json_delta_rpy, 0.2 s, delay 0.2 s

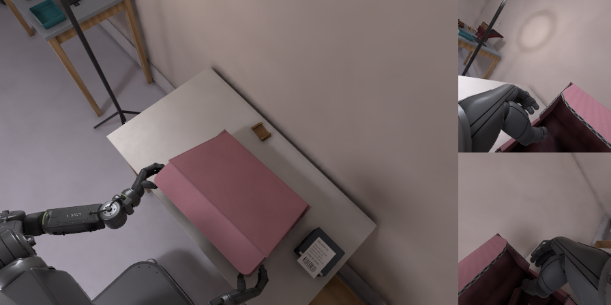R 470 -178 168, 85 50 -17, 50 -86 -1, 32, tips 12 17 104, 17 61 105, 3 62 105, -10 62 102, -23 64 91. L 467 224 170, 85 -49 -18, -50 -87 -1, 32, tips 12 -17 104, 18 -62 105, 3 -62 105, -10 -62 102, -23 -64 92. Base. Camera 339 -122 1140, 32 24 -92, 71 -70 6

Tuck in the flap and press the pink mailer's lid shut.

{"right": {"grip": 0.40}}
